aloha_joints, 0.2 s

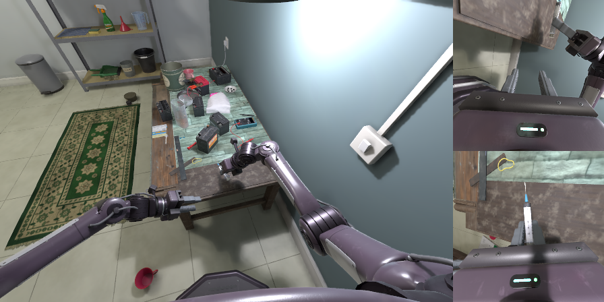R joints 33 8 -19 57 -57 -46 -127, 607 -52 61, 25 42 -87, 36 -88 -31, 15. L joints 24 52 -58 95 -31 11 -53, 451 79 91, 24 -81 -54, 24 -49 84, 42. Torso joints 460. Camera 133 -8 749, 66 -7 -75, -11 -99 0
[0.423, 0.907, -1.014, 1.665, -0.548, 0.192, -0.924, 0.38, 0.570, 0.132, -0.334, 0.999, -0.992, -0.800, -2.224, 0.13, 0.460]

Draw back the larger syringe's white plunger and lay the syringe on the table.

[0.440, 0.896, -1.010, 1.662, -0.563, 0.183, -0.913, 0.38, 0.545, 0.091, -0.258, 0.990, -1.068, -0.759, -2.131, 0.07, 0.460]
